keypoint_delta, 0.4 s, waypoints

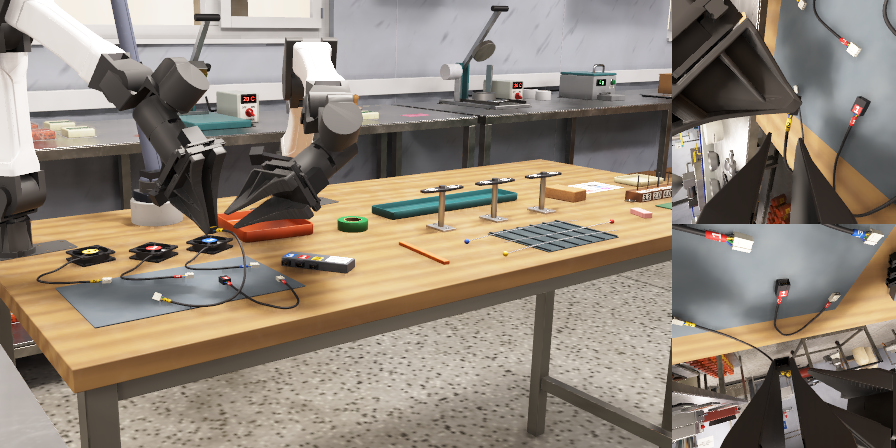R -186 279 1124, 58 70 -42, 67 -10 74, 12. L -144 263 1117, -68 52 -52, 45 85 26, 23. Camera 369, 0 24 97, 100 -1 0

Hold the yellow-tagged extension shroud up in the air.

R500500500507499507493501493 L486517494494494500499501502
